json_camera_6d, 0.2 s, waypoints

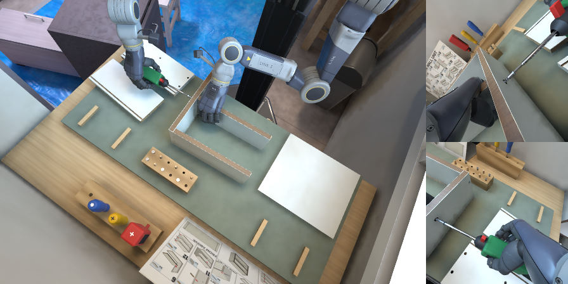R -204 -220 846, 37 13 92, -48 88 7, 36, tips 14 17 125, 21 68 125, 4 69 125, -13 69 121, -28 68 109. L -12 -96 861, 6 43 90, 55 -77 33, 10, tips 7 -33 123, 21 -58 125, 5 -58 125, -14 -57 122, -28 -57 109. Base. Camera 840, 7 -35 -93
{"right": {"position": [-0.204, -0.220, 0.846], "rotation": [0.798, 0.463, -0.386, -0.475, 0.877, 0.070], "gripper": 0.036, "thumb": [0.014, 0.017, 0.125], "index": [0.021, 0.068, 0.125], "middle": [0.004, 0.069, 0.125], "ring": [-0.013, 0.069, 0.121], "little": [-0.028, 0.068, 0.109]}, "left": {"position": [-0.012, -0.096, 0.861], "rotation": [-0.831, -0.475, 0.289, 0.553, -0.765, 0.331], "gripper": 0.010, "thumb": [0.007, -0.033, 0.123], "index": [0.021, -0.058, 0.125], "middle": [0.005, -0.058, 0.125], "ring": [-0.014, -0.057, 0.122], "little": [-0.028, -0.057, 0.109]}, "base": [0.000, 0.000, 0.000]}

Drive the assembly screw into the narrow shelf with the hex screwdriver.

{"right": {"position": [-0.199, -0.217, 0.844], "rotation": [0.795, 0.461, -0.394, -0.469, 0.879, 0.081], "gripper": 0.022, "thumb": [0.020, 0.048, 0.115], "index": [0.021, 0.053, 0.121], "middle": [0.004, 0.061, 0.123], "ring": [-0.012, 0.064, 0.120], "little": [-0.027, 0.066, 0.109]}, "left": {"position": [-0.013, -0.097, 0.863], "rotation": [-0.826, -0.481, 0.294, 0.560, -0.757, 0.336], "gripper": 0.000, "thumb": [0.018, -0.081, 0.094], "index": [0.019, -0.031, 0.111], "middle": [0.005, -0.046, 0.120], "ring": [-0.012, -0.051, 0.120], "little": [-0.027, -0.055, 0.109]}, "base": [0.000, 0.000, 0.000]}
